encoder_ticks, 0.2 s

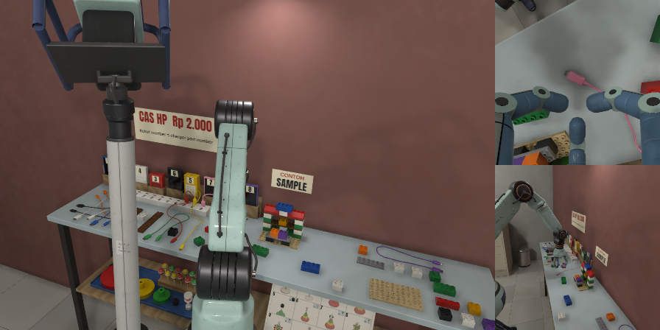R joints -8 28 108 -3 38 -14, 448 61 66, -3 -2 -100, 91 41 -3, 22, tips 0 -19 133, 17 10 133, -17 9 133. Torso joints 282. Base. Camera -654 -125 829, 91 12 -39, 14 -99 4
1959,2363,3280,2015,2483,1891,22,0,-19,133,17,10,133,-17,9,133,282,0,0,2048

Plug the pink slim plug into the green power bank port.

1959,2372,3298,2015,2450,1886,23,0,-19,133,17,10,133,-17,10,132,282,0,0,2048
